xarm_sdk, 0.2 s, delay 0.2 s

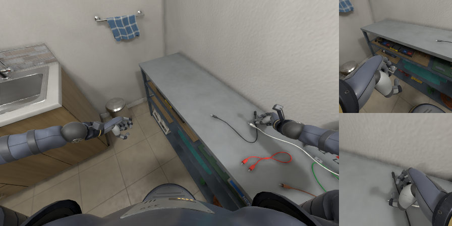R 500 -533 39, 47 32 -82, 56 -83 0, 15, tips 17 27 107, 17 68 108, 7 45 70, -10 41 63, -22 40 56. L 412 182 90, -10 -57 -82, -98 18 0, 13, tips 17 -27 107, 17 -67 107, 7 -44 74, -10 -40 66, -22 -39 60. Base. Head -2 52. Camera 125 -3 596, 62 -2 -79, -3 -100 0
right.set_servo_cartesian([500.0, -533.4, 38.7, 180.0, -34.8, 33.9])
right.set_gripper_position(129)
right.move_thumb(17.1, 26.6, 106.8)
right.move_index(17.4, 67.7, 108.3)
right.move_middle(6.6, 44.6, 70.3)
right.move_ring(-10.1, 40.5, 63.0)
right.move_little(-22.0, 39.8, 56.0)
left.set_servo_cartesian([411.6, 181.9, 89.9, -180.0, -35.0, -100.2])
left.set_gripper_position(115)
left.move_thumb(16.8, -27.3, 106.7)
left.move_index(17.3, -67.1, 107.2)
left.move_middle(6.5, -43.6, 74.0)
left.move_ring(-10.0, -40.2, 66.2)
left.move_little(-21.6, -39.2, 59.7)
base.move(0.0, 0.0, 0.0)
head.move(-1.9, 51.8)

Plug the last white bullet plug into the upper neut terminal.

right.set_servo_cartesian([486.7, -541.6, 54.1, 180.0, -34.8, 33.9])
right.set_gripper_position(123)
right.move_thumb(17.1, 26.8, 106.8)
right.move_index(17.6, 67.5, 107.4)
right.move_middle(6.6, 43.5, 73.7)
right.move_ring(-10.1, 40.3, 66.0)
right.move_little(-21.7, 39.8, 57.8)
left.set_servo_cartesian([411.6, 182.0, 89.9, -180.0, -35.0, -100.2])
left.set_gripper_position(119)
left.move_thumb(16.8, -27.4, 106.7)
left.move_index(18.0, -67.4, 107.3)
left.move_middle(6.5, -43.6, 74.2)
left.move_ring(-10.1, -40.4, 66.2)
left.move_little(-21.2, -39.3, 59.2)
